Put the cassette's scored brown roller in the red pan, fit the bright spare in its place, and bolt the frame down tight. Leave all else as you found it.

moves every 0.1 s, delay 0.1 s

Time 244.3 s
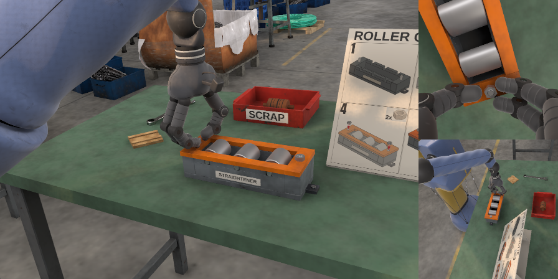C524 R485594459500600500428500430017t500479658i515519660m485518660e525464366

R498498500500451500500
R497498500500452500500e494492501
R497498500500451500500
R497499500501450500500e494492501
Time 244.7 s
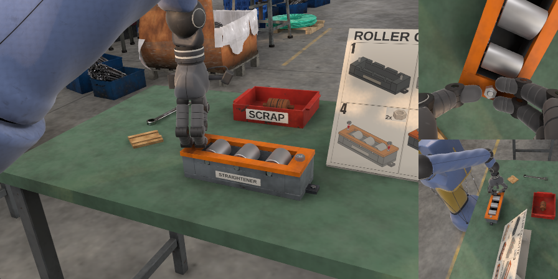C524 R485594459500600500492500400017t500479658i515519660m485518660e522460367

R498499500501451500500
R498498500500452500500
R498499499500452500500e493493501
R498499499500451500500
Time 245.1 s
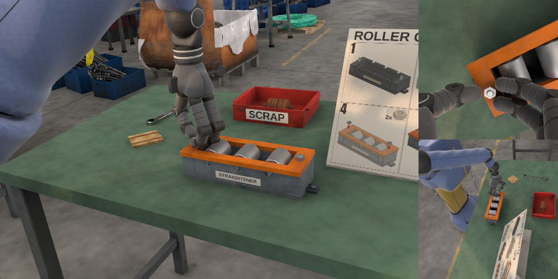C524 R484594459500600500560500420017t500479658i515519660m485518660e520457367

R498498499501451500500e492492500
R498498499501451500500
R498498499500451500500
R499499499500454500500e494494501
